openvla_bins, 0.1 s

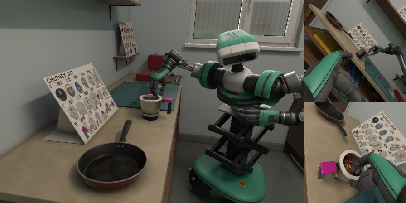R 31 -45 1127, -8 96 27, -81 10 -58, 21, tips 15 29 125, 24 64 125, 7 65 125, -10 40 65, -22 39 59. L 449 35 1001, -54 -24 80, 84 -17 52, 96, tips 15 22 118, 21 -115 119, 4 -116 120, -13 -116 117, -28 -112 96. Base. Camera 1244, 3 -95 -32

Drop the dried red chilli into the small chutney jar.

129 124 128 128 128 128 55 128 128 128 128 128 128 128 128 128 128 128 128 128 128 128 128 128 128 128 128 128 255 128 128 128 128 128 128 128 128 128 128 128 128 128 128 128 128 128 128
